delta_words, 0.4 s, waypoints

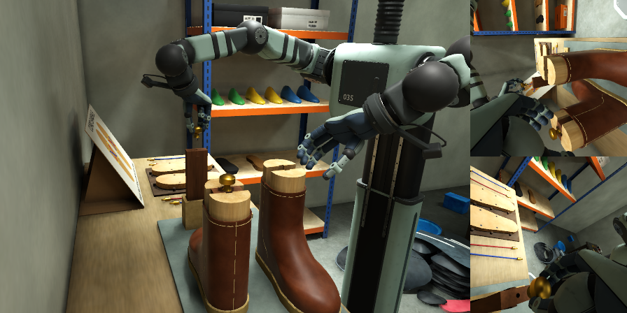R -93 229 902, 2 100 -1, 54 -1 84, 23, tips 12 22 104, 20 58 105, 5 57 105, -8 36 47. L 146 203 557, -63 74 -23, 28 -6 -96, 51, tips 13 -8 104, 18 -71 105, 3 -71 106, -10 -72 102. Base. Camera 1325, 1 32 95, 100 -3 0

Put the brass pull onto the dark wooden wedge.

R left 2 down 19 near 1 ccw 1 close 15t501511497i499495499m500495498r500499500 L right 0 open 1t500500500i500500500m500500500r500500500 B500500500
